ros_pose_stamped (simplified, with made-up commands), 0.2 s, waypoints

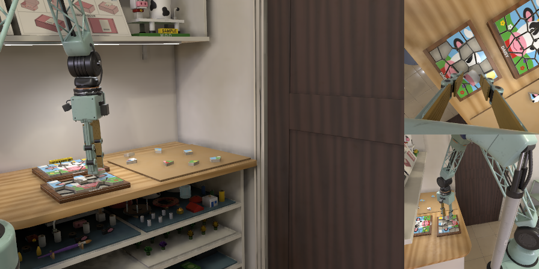R 527 413 75, 3 1 -100, 67 74 3, 55. Base. Camera -63 -883 425, 62 76 -18, 77 -64 -3
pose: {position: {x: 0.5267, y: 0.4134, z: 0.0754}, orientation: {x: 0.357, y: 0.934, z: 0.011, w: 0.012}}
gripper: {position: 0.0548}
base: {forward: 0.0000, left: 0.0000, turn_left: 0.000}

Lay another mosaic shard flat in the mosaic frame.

pose: {position: {x: 0.4913, y: 0.4007, z: 0.0693}, orientation: {x: 0.391, y: 0.920, z: 0.001, w: 0.002}}
gripper: {position: 0.0452}
base: {forward: -0.0001, left: 0.0000, turn_left: 0.000}
